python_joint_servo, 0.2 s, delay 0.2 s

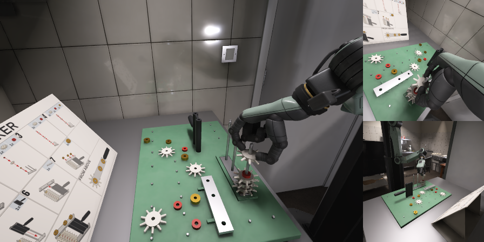R joints -38 -3 121 -39 -104 82, 471 145 146, 17 12 -98, 58 -82 0, 16, tips 23 31 129, 23 80 131, 8 54 76, -13 52 67. Torso joints 816. Base. Camera 631 481 422, 2 -89 -46, -100 0 -4
arm.servo_j([-0.660, -0.049, 2.105, -0.678, -1.817, 1.432])
arm.gripper.move(0.016)
arm.move_thumb(0.023, 0.031, 0.129)
arm.move_index(0.023, 0.080, 0.131)
arm.move_middle(0.008, 0.054, 0.076)
arm.move_ring(-0.013, 0.052, 0.067)
torso.move(0.816)
base.move(0.000, 0.000, 0.000)

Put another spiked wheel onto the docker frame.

arm.servo_j([-0.659, -0.088, 1.991, -0.660, -1.695, 1.529])
arm.gripper.move(0.001)
arm.move_thumb(0.023, 0.036, 0.127)
arm.move_index(0.024, 0.073, 0.128)
arm.move_middle(0.008, 0.053, 0.076)
